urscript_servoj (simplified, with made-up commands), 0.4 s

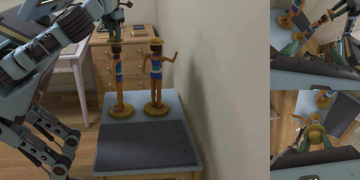R joints 150 10 -86 85 118 -100 38, 445 12 414, 1 1 -100, 66 -75 0, 43. L joints 98 91 -55 123 151 -62 -19, 387 261 364, 9 -90 -43, -71 -36 60, 110. Torso joints 354. Base. Camera 595 -1066 741, -6 87 -49, 100 4 -5
right: servoj([2.6200, 0.1693, -1.4948, 1.4888, 2.0609, -1.7493, 0.6677])
right: rq_move(156)
left: servoj([1.7159, 1.5804, -0.9534, 2.1381, 2.6272, -1.0840, -0.3322])
left: rq_move(1)
set_torso([0.354])
set_base([0.000, 0.000, 0.0000])

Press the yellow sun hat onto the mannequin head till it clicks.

right: servoj([2.6149, 0.1689, -1.4954, 1.4913, 2.0568, -1.7453, 0.6682])
right: rq_move(164)
